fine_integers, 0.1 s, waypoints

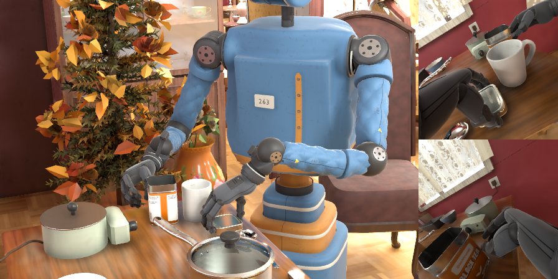R 556 -266 793, 67 60 -44, 67 -74 0, 6, tips 17 32 124, 24 55 125, 6 56 124, -13 55 121. L 553 -25 761, -10 -15 -98, -71 70 -3, 75, tips 18 -2 124, 28 -93 125, 6 -94 124, -17 -92 121. Camera 1932 570 1458, -87 -40 -30, -41 91 -3
55636,-26594,79264,-22218,-8533,-13888,611,1663,3243,12389,2414,5455,12506,560,5554,12450,-1333,5549,12105,55261,-2482,76101,11490,-27577,1476,7477,1816,-211,12398,2778,-9291,12496,560,-9386,12445,-1664,-9206,12086

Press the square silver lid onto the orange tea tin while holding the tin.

54564,-26984,79588,-22235,-8521,-13901,5678,1660,748,12348,2736,8587,12456,560,8503,12454,-1591,8348,12115,55277,-2397,82775,11493,-27709,1513,6019,2187,-4727,11686,2579,-6702,12405,560,-8124,12351,-1669,-8460,12164
